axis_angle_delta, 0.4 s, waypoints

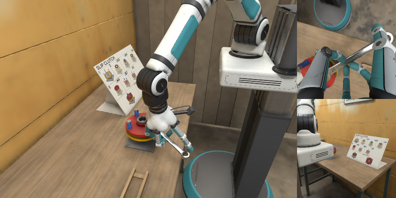R 335 469 116, -11 -19 -98, 61 76 -22, 15, tips 0 -16 133, 95 -31 142, 9 13 133, -10 13 133, -95 -31 142. Base. Camera 216 975 591, 28 -81 -51, -95 -30 -4

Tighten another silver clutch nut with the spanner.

position: 0.9 -0.3 -0.2; rotation: -0.21 -0.03 0.98 0.1; gripper: 0.1; thumb: 0.0 0.5 -0.4; index: 0.0 0.0 0.0; middle: 0.1 -0.3 -0.1; ring: 0.1 -0.2 -0.2; little: 0.0 0.0 0.0
base: 0.0 0.0 0.0
